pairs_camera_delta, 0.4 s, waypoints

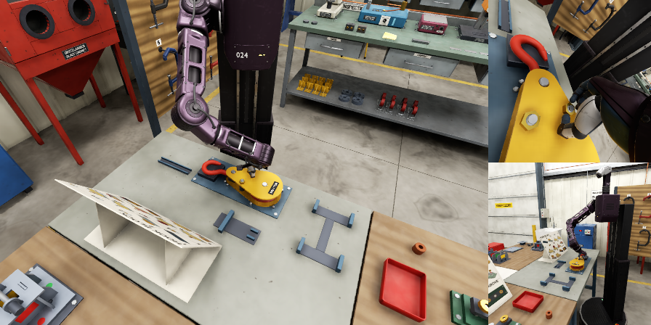R 22 36 992, -1 70 71, -26 -69 68, 15, tips 14 20 90, 14 59 91, 6 36 62, -8 34 55, -18 33 50. Base. Camera 787, 2 -71 -71

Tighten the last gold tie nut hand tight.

position x=-1 y=+0 z=-1 rotation rx=-0.1 ry=-0.6 rz=-0.2 grip=-3 thumb thumb_x=+0 thumb_y=+3 thumb_z=+0 index index_x=+0 index_y=-3 index_z=+0 middle middle_x=+0 middle_y=+0 middle_z=-1 ring ring_x=+0 ring_y=+0 ring_z=+0 little little_x=+0 little_y=+0 little_z=+0 | base forward=+0 left=+0 turn_left=+0.0
